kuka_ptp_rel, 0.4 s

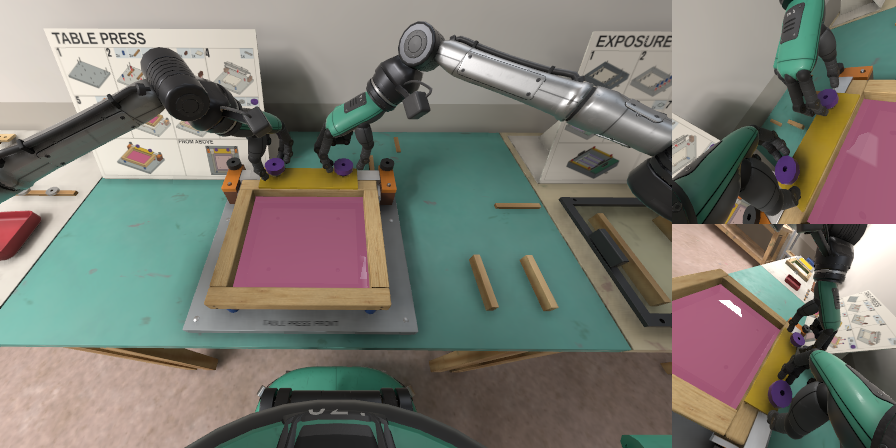R joints 91 33 -82 85 107 -65 -43, 527 -18 105, 0 -1 -100, 2 100 -1, 46, tips 15 16 124, 24 77 126, 6 77 126, -10 41 64, -21 39 58. L joints 72 53 -63 113 61 -68 27, 527 126 101, 0 1 -100, -87 49 1, 45, tips 15 -17 124, 23 -77 125, 6 -77 125, -10 -40 64, -21 -39 58. Torso joints 222. Base. Head 0 46. Camera 143 0 441, 57 0 -82, 0 -100 0

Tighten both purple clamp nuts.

R: PTP_REL {A1 1.75, A2 -19.73, A3 0.44, A4 -30.61, A5 7.16, A6 -31.43, A7 -49.69}
R: GRIP(46.2)
R: SET_ring({ring_x 0.0, ring_y 0.1, ring_z 1.8})
R: SET_little({little_x -0.5, little_y 0.0, little_z 1.5})
L: PTP_REL {A1 1.04, A2 -13.16, A3 -2.89, A4 -0.71, A5 -21.26, A6 -31.52, A7 48.22}
L: GRIP(46.0)
L: SET_ring({ring_x 0.0, ring_y -0.4, ring_z 1.3})
SET_torso({t1 1.7})
